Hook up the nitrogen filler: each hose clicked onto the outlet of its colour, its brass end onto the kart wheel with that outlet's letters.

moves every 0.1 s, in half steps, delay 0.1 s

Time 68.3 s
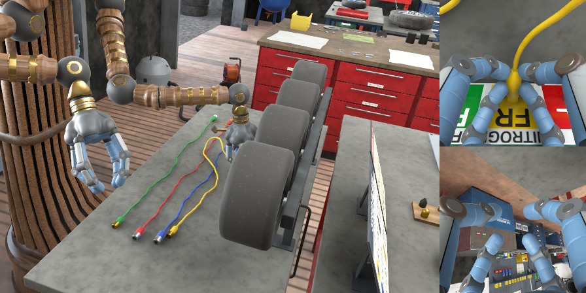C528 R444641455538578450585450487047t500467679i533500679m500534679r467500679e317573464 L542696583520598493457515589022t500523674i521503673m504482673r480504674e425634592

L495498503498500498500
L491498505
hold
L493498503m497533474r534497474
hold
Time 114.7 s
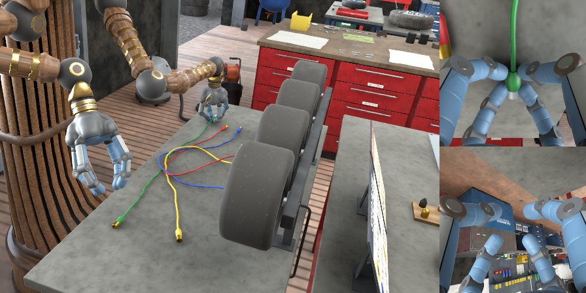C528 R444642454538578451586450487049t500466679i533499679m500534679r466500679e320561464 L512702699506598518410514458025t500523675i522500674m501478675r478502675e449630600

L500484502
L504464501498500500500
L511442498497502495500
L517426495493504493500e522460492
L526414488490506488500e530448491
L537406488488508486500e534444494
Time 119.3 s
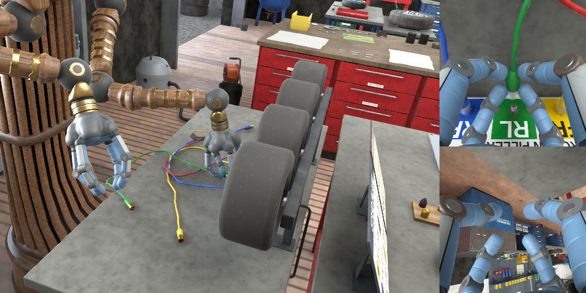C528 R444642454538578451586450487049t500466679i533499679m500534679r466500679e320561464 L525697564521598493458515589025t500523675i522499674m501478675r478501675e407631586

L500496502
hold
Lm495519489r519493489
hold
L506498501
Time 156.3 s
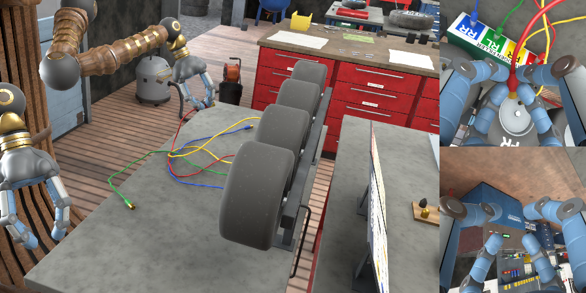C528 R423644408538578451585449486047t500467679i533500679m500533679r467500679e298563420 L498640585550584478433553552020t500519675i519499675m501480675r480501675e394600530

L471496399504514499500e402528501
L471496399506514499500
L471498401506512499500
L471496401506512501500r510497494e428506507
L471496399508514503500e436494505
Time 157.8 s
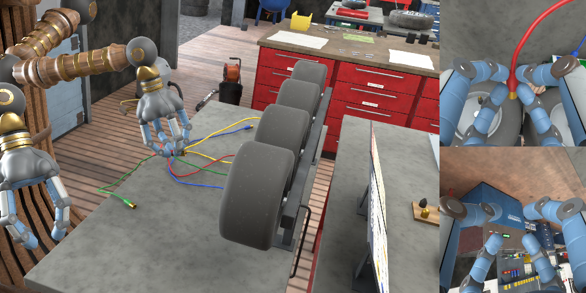C528 R423644408538578451585449486047t500467679i533500679m500533679r467500679e298563420 L479642500534593485452531582020t500519674i519499675m501479675r480500675e356606532

L536536413508510510500t500490494i484502490m495518489r518497489e577484487
L548534425506510509500e589482489
L556528439505508509500e597478493
L556520457503506507500t500491495i485502491e592478496
L552512471501504504500
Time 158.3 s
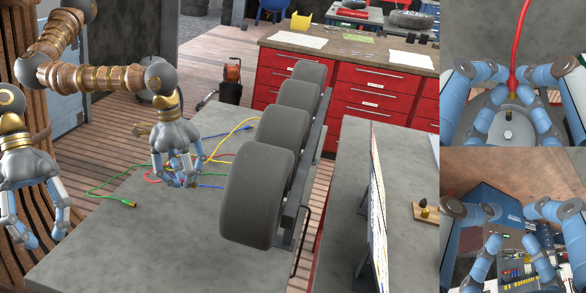C528 R423644408538578451585449486047t500467679i533500679m500533679r467500679e298563420 L491652478525597492456518588019t500518674i519499674m501480675r480501675e377600529

L542504481r518496489
L532502491
L518500499
Lt500496498i492502496m495511494r511496494
Li493502496r510496494
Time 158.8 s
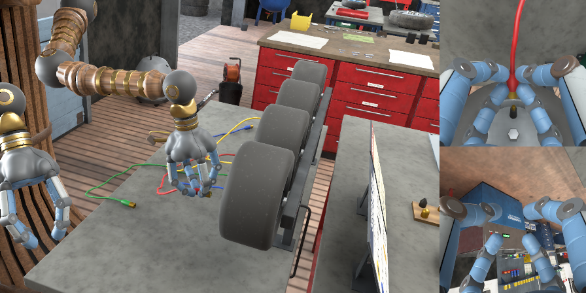C528 R423644408538578451585449486047t500467679i533500679m500533679r467500679e298563420 L499654474523597492457517589019t500518674i519499674m501480675r480501675e391598529

hold
Lm495510494
hold
hold
L514498499502500502500r510495494
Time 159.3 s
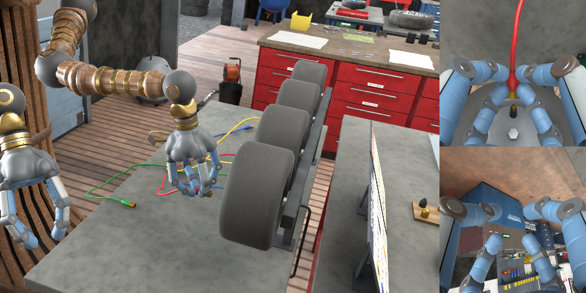C528 R423644408538578451585449486047t500467679i533500679m500533679r467500679e298563420 L499654474523597492457518589020t500519674i519499675m500479675r480501675e391598529

L529500495501502504500
L537500496501502504500t500495497i491502495m495512493r512495494
L531498497501502504500i492503496m495511494r510495495
L521496498
L513496498
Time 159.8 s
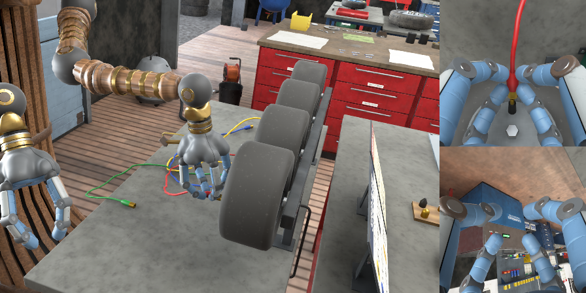C528 R423644408538578451585449486047t500467679i533500679m500533679r467500679e298563420 L508654472520598494458514589020t500519674i519499675m500479675r480500676e404595531

L511496498
L509498497
L506498501
hold
Lt500493496i489502494m495513493r513495493
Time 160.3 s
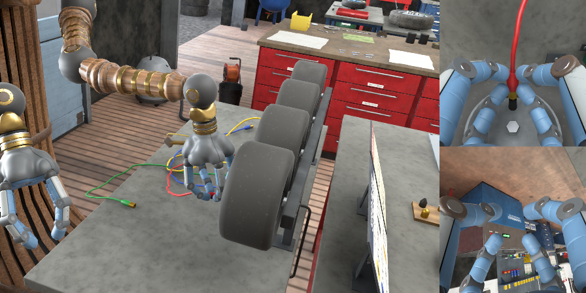C528 R423644408538578451585449486047t500467679i533500679m500533679r467500679e298563420 L509654471520598493458515589020t500519674i519499675m501480675r480500675e407594532

Lt500492495i487502492m495515491r515495491
Lt500488493i482502489m495520488r520495488
L504498503t500479486i469502478m495533476r533496477
L508498501t500478484i467502475m495536472r535496473
L510498500t500478484r536495473
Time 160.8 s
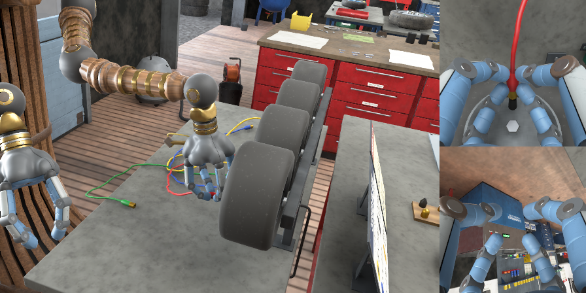C528 R423644408538578451585449486047t500467679i533500679m500533679r467500679e298563420 L510654471520598493458515589018t500518674i518499674m501480675r480501675e408594532

L512500500r536495472
L514500499
L516500499
L516500499
L514500499
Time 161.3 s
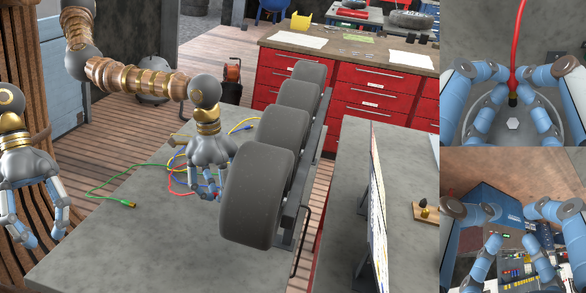C528 R423644408538578451585449486047t500467679i533500679m500533679r467500679e298563420 L512654470519598494458514590018t500518673i518500674m501481675r481502675e411593533

L516500499t500478486i466500474m499535473r536498472
hold
hold
L508502501
L501502504e491496496
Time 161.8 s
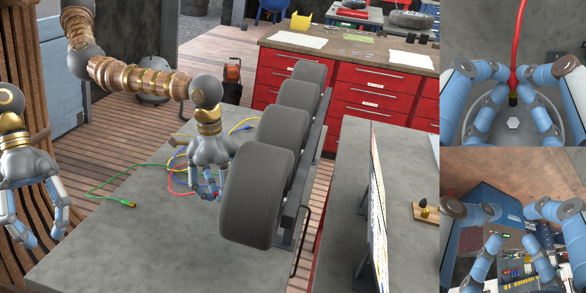C528 R423644408538578451585449486047t500467679i533500679m500533679r467500679e298563420 L512654470519598494458514590018t500519674i519501674m502482675r481502675e413592533

L497502506e487496496
L493500505e490504498
hold
L495502505m499535471r536499471
hold
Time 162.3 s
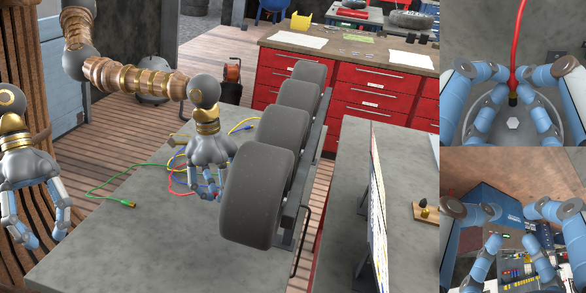C528 R423644408538578451585449486047t500467679i533500679m500533679r467500679e298563420 L511654470520598493458515589017t500518674i518499674m501481676r481501676e409593532

hold
L497498504500500500500
hold
hold
hold
L497498504t500480486i467502474m500537470r537499470
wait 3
Lt500481487i468502476m500535471r535499472
Lt500491494i484501490m500519488r519499488
L497500504t500501500i499500500m500500501r500500501
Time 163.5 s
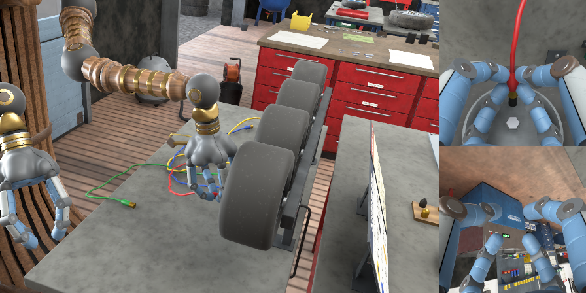C528 R423644408538578451585449486047t500467679i533500679m500533679r467500679e298563420 L511654470521598493458515589018t500518673i518499674m501480676r481501676e409593532

L497502504i501500500m500499500r499500500
Lt500501500i501500500m500498500r498500500
Lt500501500i501500500m500498500r498500500
Lt500503500i503500500m500497500r497500500
Lt500510503i509501502m499490502r490499502
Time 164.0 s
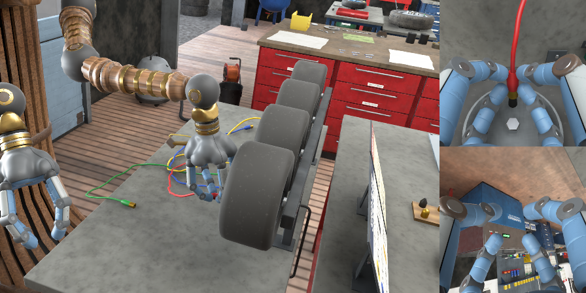C528 R423644408538578451585449486047t500467679i533500679m500533679r467500679e298563420 L511654470520598493458515589023t500521674i521499675m501478676r478502676e409593532

Lt500514504i511501503m499488502r487498502
Lt500510504i509501503m499491502r489498502
Li506501502r495499501
Lm500496501r498500501
Li502500501m500496502r498501502
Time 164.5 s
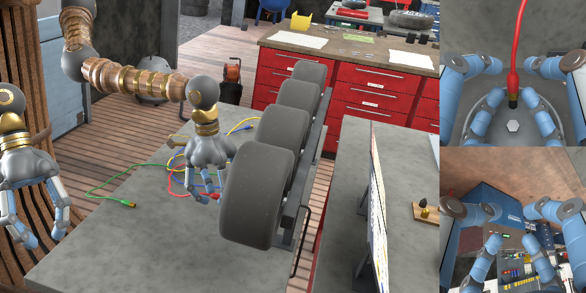C528 R423644408538578451585449486047t500467679i533500679m500533679r467500679e298563420 L511654470520598493458515589045t500533678i532500678m500469678r468499678e408593532

hold
Lm500495502r498501501
hold
L493484505
L482468509
L465452514498498498500
L448446519495496491500m500501499r502500499
L430450528492494488500t500499500i499500500m500504499r503500499e391512483
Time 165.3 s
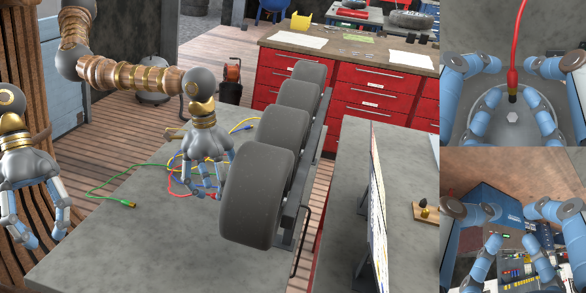C528 R423644408538578451585449486047t500467679i533500679m500533679r467500679e298563420 L508649472521597492458516589050t500534679i533500679m500464680r465500679e403592530

L418462538490492486500t500491496i486500494m500517493r516500493e376522488
L429476558492490486500t500498500i497500499m500504499r504500499e387532498
L456486586492490486500t500488494i482500491m500518491r518500491e410540506
L488492603492490488500t500503502i505500503m500495503r494500503e435538511
L507500609492488488500t500497499i495500499m500506498r505500499e461538511
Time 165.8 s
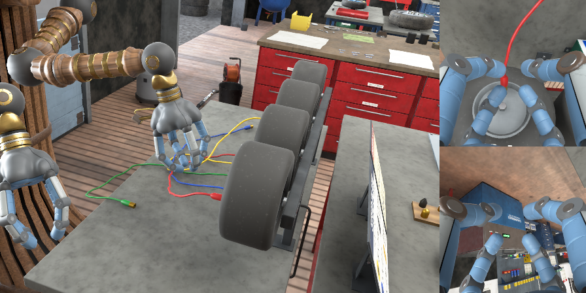C528 R423644408539578451585449486047t500467679i533500679m500533679r467500679e298563420 L491639487535592484454532583027t500525675i521500674m500478674r479500674e368601529

L518502607492488488500t500491496i487500494m500514493r513500494e476538512
L524504606490488488500t500504502i506500503m500493503r493500503e488534510
L528502607490488490500i511500505e499528508
L528502605490488490500m500485507e507526507
L530504603492488490500e513524506
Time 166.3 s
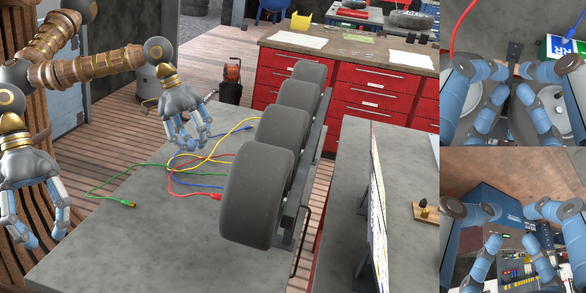C528 R423644408538578451585449486047t500467679i533500679m500533679r467500679e298563420 L496639513546587480450544575033t500528677i524500677m500476676r476500676e364608531

L530504603491488492500e519522505
L530502603489488492500e528518505
L530502603489488492500e532516504
L530504603491488494500e540512501
L530504603491488496500e549508501
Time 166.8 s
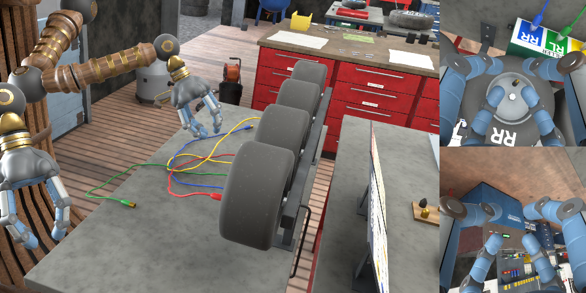C528 R423644408538578451585449486047t500467679i533500679m500533679r467500679e298563420 L506640543555580476446556563042t500531679i530500679m500470679r469500679e373614532

L530502603490488498500e557506502
L530502603490488498500e564502503
L530502603492488499500e570500506
L531502601492488501500e576496507
L531502601491488503500e583492511
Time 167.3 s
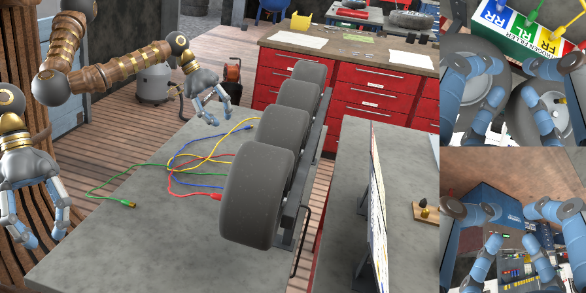C528 R423644408538578451585449486047t500467679i533500679m500533679r467500679e298563420 L514641568559577476441561553042t500531679i531500679m500470679r469500679e387615533

L530504603493488503500e589492516
L530502603495488505500e590490518
L531502601495488505500e593488525
L531500601495488507500e596488531
L530500603497488508500e595486537
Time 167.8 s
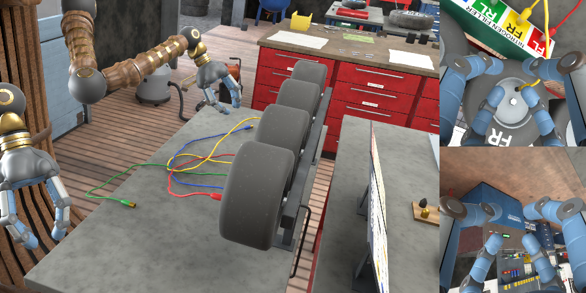C528 R423644408538578451585449486047t500467679i533500679m500533679r467500679e298563420 L524642598558578478433562541042t500531679i531500679m500470679r469500679e419611540

L530500603499486508500e590484540
L531502601498486510500e589488546
L531502601498488510500e588488552
L531502601500488510500e583488557
L531502601502488513500e579488561
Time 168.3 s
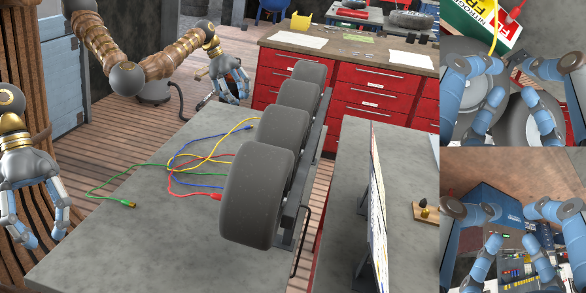C528 R423644408538578451585449486047t500467679i533500679m500533679r467500679e297563420 L532643623554582482424557532042t500531679i531500679m500470679r469500679e440608551

L531504601502486513500e574490564
L531510599502486513500e567494567
L531518597502488513500e561498568
L529526597504488511500e555502569
L528538594504488511500e547510567
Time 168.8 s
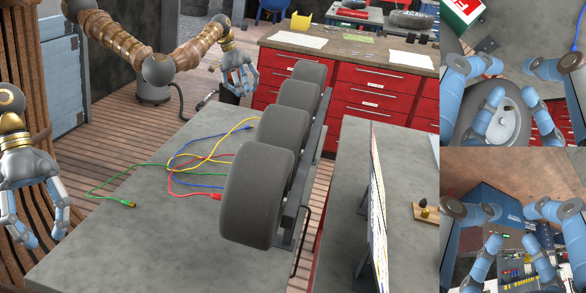C528 R423644408538578451585449486047t500467679i533500679m500533679r467500679e297563420 L541646650545589489414546523042t500531679i531500679m500470679r469500679e460605570

L527548586506488513500e539518566
L526558582506488513500e530524562
L524564571506490511500e522528557
L518566560506490511500e516528548
L514562549506492509500e509528538
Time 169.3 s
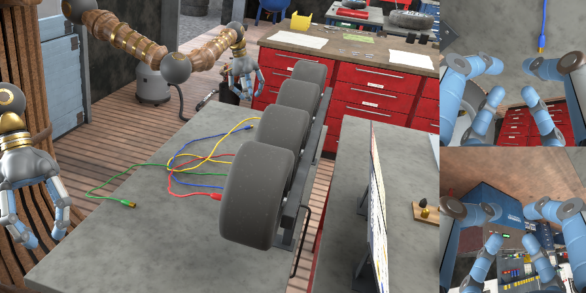C528 R423644408538578451585449486047t500467679i533500679m500533679r467500679e297563420 L548660673533594497407534516042t500531679i531500679m500470679r469500679e471609588

L511556539506494509500e505526531
L509546528505494507500
L505536519
L502522513
L501508508
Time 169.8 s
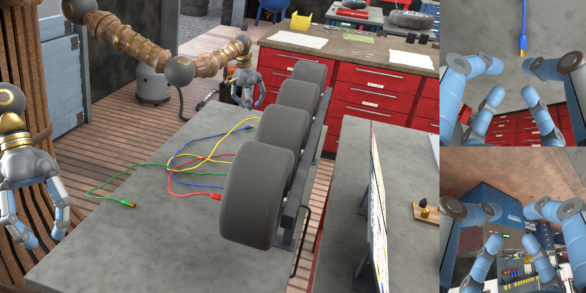C528 R423644408538578451585449486047t500467679i533500679m500533679r467500679e297563420 L551675683526597502404525511042t500531679i531500679m500470679r469500679e473615597

hold
L498500502
hold
hold
L498524500504500503500
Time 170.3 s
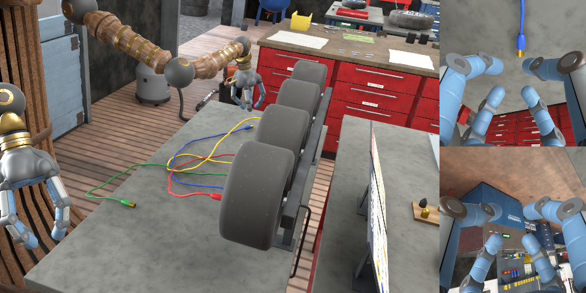C528 R423644408538578451585449486047t500467679i533500679m500533679r467500679e297563420 L551676684526596503404526511042t500531679i531500679m500470679r469500679e473616597

L494552497509500506500
L495570495513500508500e479540492
L496574497512498510500e480538496
L500570500511498508500e485536505
L501560504507498505500e488530510
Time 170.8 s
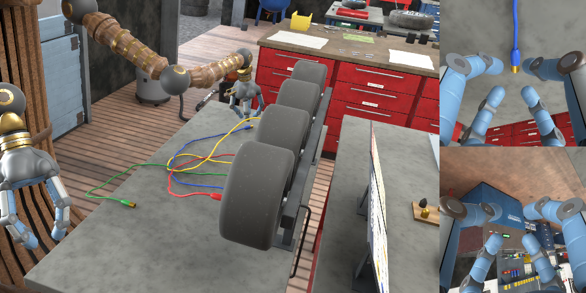C528 R423644408538578451585449486047t500467679i533500679m500533679r467500679e297563420 L550692683519597512402518513042t500531679i531500679m500470679r469500679e468625597

L503546507e494520513
L503536507e498516514
L503528505e498512510
L499524504e497510506
L500520502t500499501i498500500m500503500r502500500
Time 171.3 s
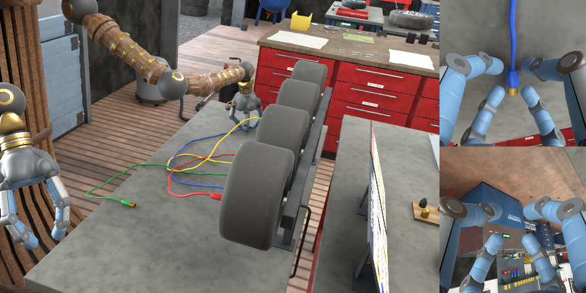C528 R423644408538578451585449486047t500467679i533500679m500533679r467500679e297563420 L551701684517597514402516512040t500530678i530500679m500470679r469500679e467629599

L500520502t500499500i496501499m500505498r504500498
Lt500493497i487501494m500515493r515500493
Lt500488494i478501489m500524488r524500488
L502514502500500498500t500488494i479501488m500522487r523500487
L500508502t500493497i485501492m499517491r517499491
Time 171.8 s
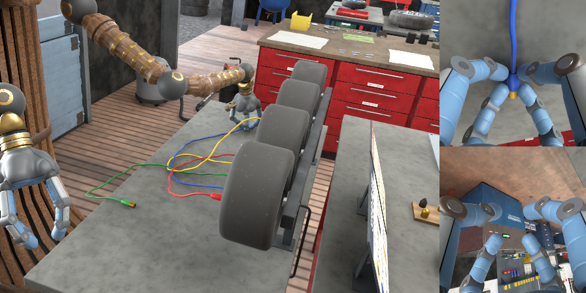C528 R423644408538578451585449486047t500467679i533500679m500533679r467500679e298563420 L551703684517598514402515512020t500520673i519499674m501481674r480502674e467629599

Lt500493497m497515491r518498490
Li486502492m495513492
Lm494512493
hold
hold
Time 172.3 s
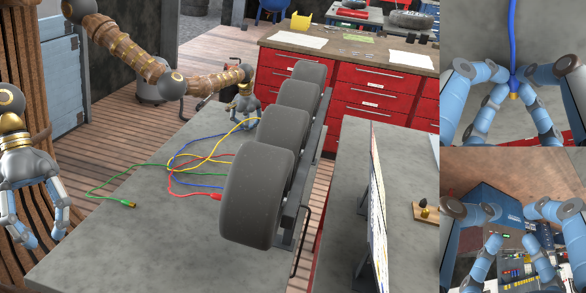C528 R423644408538578451585449486047t500467679i533500679m500533679r467500679e297563420 L551703684517597514402516513016t500519673i518498673m503483673r479501675e467630599

L500490502i486503492m493512492r519498488
L498470502
L496446499499502496500t500495498i490504495m492509495r516497491
L492426497497506491500t500498499i494504497m491504497r512497493e504474478
L488410490496508487500m491504498e504466468
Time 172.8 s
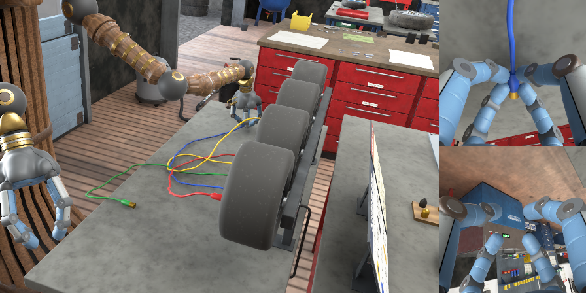C528 R423644408538578451585449486047t500467679i533500679m500533679r467500679e297563420 L551697684519597514402517513016t500520674i518499673m503483673r479502675e467628597

L483404483495512485500t500496497i491504495m491507496r515497491e500466464
L478404476495514485500t500494496i489504493m491510494r518497489e495470460
L473406469497516485500t500492496i486504492m491512493r520497488e491472460
L468410462497516485500t500492496r520496488e486476455
L463416457497516485500i487505493e482478454
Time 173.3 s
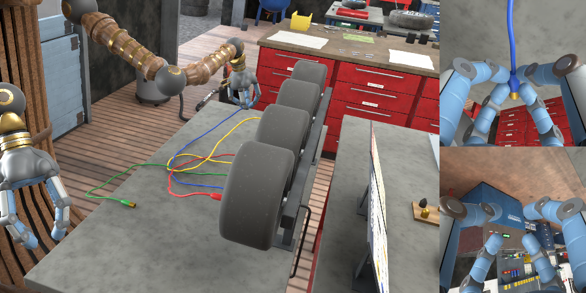C528 R423644408538578451585449486047t500467679i533500679m500533679r467500679e297563420 L546669676535593507409533525017t500520674i517499673m502483674r479502675e465618584

L460422448498516487500m490512493r521496487e478480451
L460428442498518487500e473484448
L459438434498518487500i488505493r521495487e465490447
L458446428500518488500e455494443
L457456421502518490500i488506493m489511493e448498440
